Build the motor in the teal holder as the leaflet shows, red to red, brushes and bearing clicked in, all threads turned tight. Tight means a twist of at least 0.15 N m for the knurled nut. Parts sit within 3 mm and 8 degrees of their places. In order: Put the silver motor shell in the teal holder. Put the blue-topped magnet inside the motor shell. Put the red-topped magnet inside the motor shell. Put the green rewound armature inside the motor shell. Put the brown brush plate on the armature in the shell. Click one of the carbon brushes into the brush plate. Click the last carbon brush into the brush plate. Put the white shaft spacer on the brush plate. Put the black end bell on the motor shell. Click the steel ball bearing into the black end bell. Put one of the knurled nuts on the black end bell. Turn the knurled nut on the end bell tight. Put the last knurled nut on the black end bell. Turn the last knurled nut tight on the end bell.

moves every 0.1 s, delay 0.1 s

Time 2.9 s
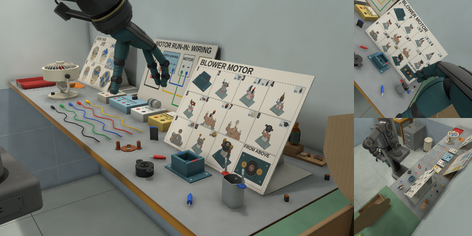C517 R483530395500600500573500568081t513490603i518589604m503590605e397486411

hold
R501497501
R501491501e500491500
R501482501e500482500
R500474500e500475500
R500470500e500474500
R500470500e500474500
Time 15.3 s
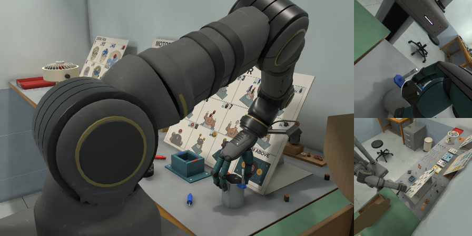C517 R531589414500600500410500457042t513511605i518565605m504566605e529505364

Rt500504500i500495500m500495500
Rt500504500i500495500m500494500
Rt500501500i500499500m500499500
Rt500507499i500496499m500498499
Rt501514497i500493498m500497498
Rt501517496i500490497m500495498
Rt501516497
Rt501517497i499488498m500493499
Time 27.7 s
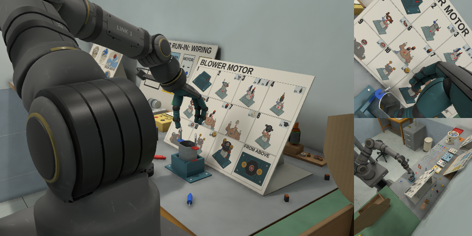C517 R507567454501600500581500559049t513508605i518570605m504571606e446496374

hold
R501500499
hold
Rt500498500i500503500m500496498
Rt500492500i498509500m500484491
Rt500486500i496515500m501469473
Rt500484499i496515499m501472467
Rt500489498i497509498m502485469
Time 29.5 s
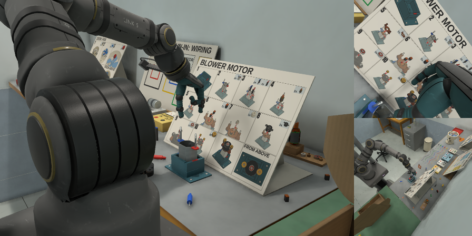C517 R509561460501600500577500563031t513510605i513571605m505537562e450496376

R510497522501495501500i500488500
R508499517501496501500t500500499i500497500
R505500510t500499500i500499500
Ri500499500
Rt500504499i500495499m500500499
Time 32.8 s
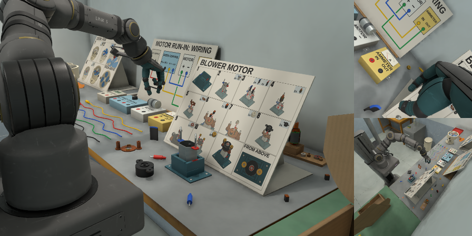C517 R481560510500600500573500568012t513522604i513557605m505537562e426498423

hold
hold
R502510499
R504521499
R504534499
R504540500
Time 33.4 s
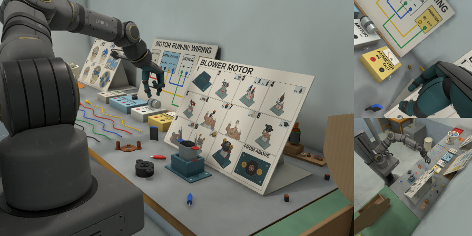C517 R481563510500600500573500568012t513522604i513557605m505537562e426499423

R503541499
R502537499
R502529499
R502523499
R501513500
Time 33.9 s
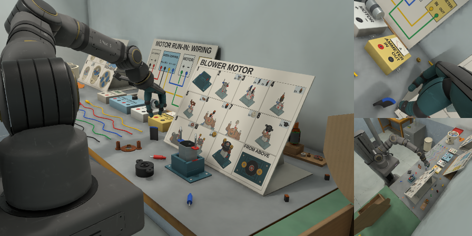C517 R482579510500600500573500568012t513522604i513557605m505537562e427505427

hold
hold
hold
R501506499
R501512499500499500500
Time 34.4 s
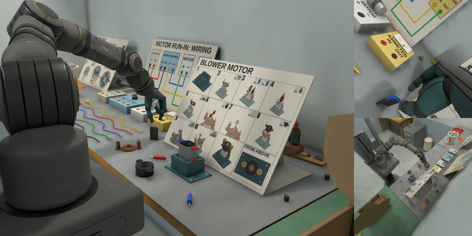C517 R482583511500600500573500568012t513522604i513557605m505537562e428507428

R501517500
R501517500
R501514500
R500510499
R500506499
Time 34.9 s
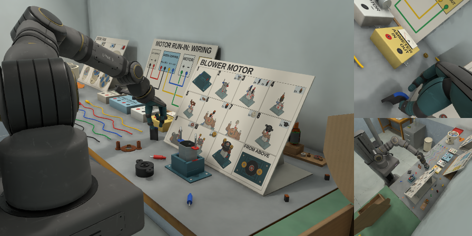C517 R482589511500600500573500569012t513522604i513557605m505537562e428510429

hold
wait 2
Rt500502500i500498500
Rt500504500i500496500
Rt500504500
Rt500504500i500496500
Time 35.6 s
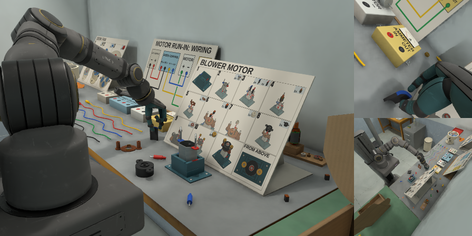C517 R482590510500600500573500569008t513525604i513554605m505537562e428511429

Rt500504500i500496500
Ri500496500
Rt500504500i501495500
Rt500504500i501495500
Rt500504500i501495500
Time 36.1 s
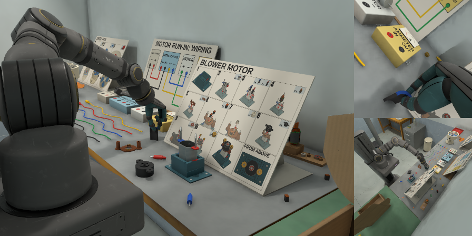C517 R482590510500600500573500569000t513530604i514548605m505537562e428511429

Rt500504500i500495500
Rt500502499i500497499
Rt501506498i501493497m500500498
Rt501507497i502492496m500500497
Rt501509497i501495497
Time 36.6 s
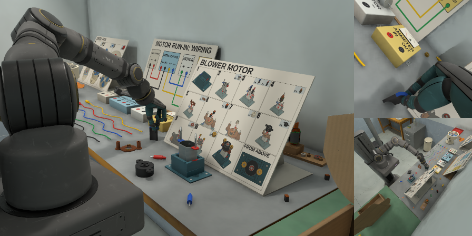C517 R482590511500600500573500569000t513531605i514544606m505537561e428511429

Rm500500497
hold
R501498500t501507498m500500497
R501492500
R501485500
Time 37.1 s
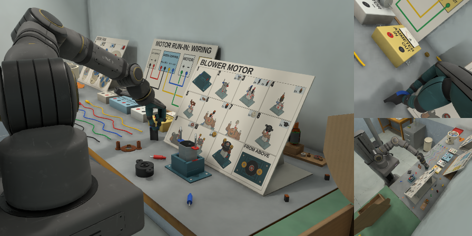C517 R482590511500600500573500569000t513533604i514546605m505537557e428511429

R501480499m500500498
R501479499
R501485499
Rm500500498e497500499
hold
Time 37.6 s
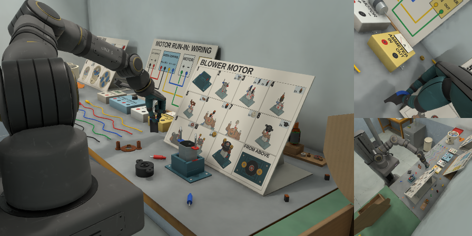C517 R482583511500600500572500569000t513532604i514546605m506537555e428507428

hold
hold
R504490492500496500500
R508479483501492500500
R513466472501487501500
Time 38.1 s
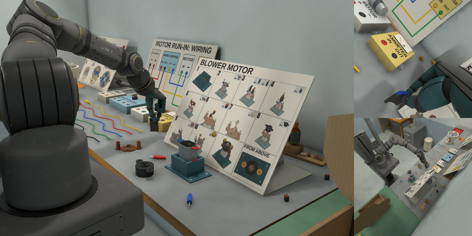C517 R483582509500600500571500571000t513532604i514546605m506537553e428506427

R517460464501483501500
R521458457501480502500
R522460453501479502500
R522467453500477502500
R521474455500476501500
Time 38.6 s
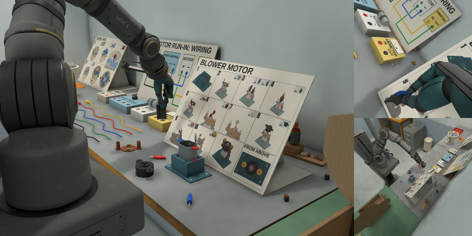C517 R490565493498600502550499587000t513532604i514546605m506537553e441481414

R520480458501476501500
R520485459501476502500
R520490459501476502500
R520494459500476502500e516495482
R519496460500476502500e513498489
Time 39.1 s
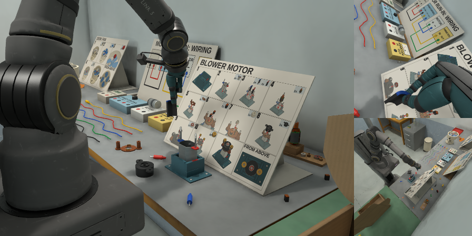C517 R498558474496600502517499599000t513532604i514546605m506537553e458469396

R519498462500478502500
R517499467500481502500
R513500474500486502500
R508500484500491502500
hold
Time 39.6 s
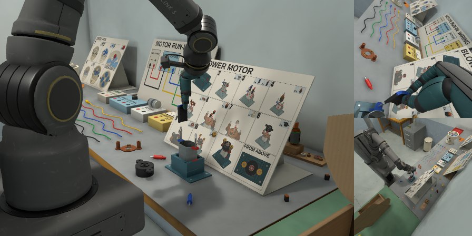C517 R505558460494600501488498599000t513532604i514546605m506537553e463469392

hold
hold
hold
R501508498500500502500
R502516497500500503500
R502524497
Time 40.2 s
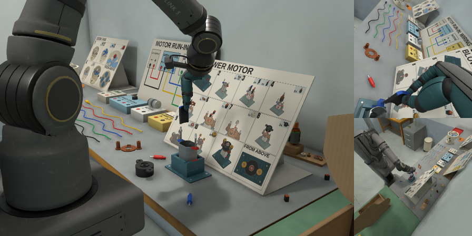C517 R505558459493600501486498599000t513532604i514546605m506537553e465469393

R502526498
R501523499
R501518499
R500511499
hold
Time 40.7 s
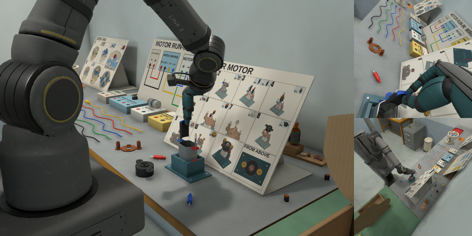C517 R506568458491600501486498599000t513532604i514546605m506537553e469472397

hold
hold
R501499500
R501500500501500501500
R502501499501499502500
R502502499
